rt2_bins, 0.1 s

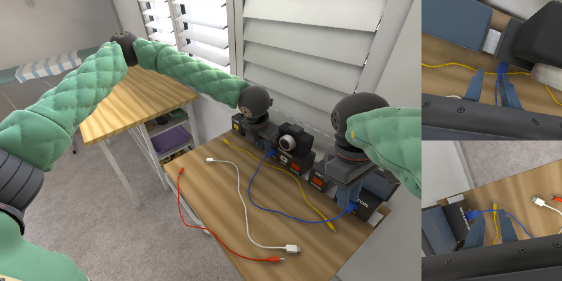R 794 36 134, 4 -20 -98, -98 -21 0, 25. L 742 331 78, 25 11 -96, 41 -91 0, 28. Camera 459 -151 575, 16 76 -64, 95 -30 -12

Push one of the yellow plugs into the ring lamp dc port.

0 128 128 128 128 128 128 197 125 134 128 128 129 143 190
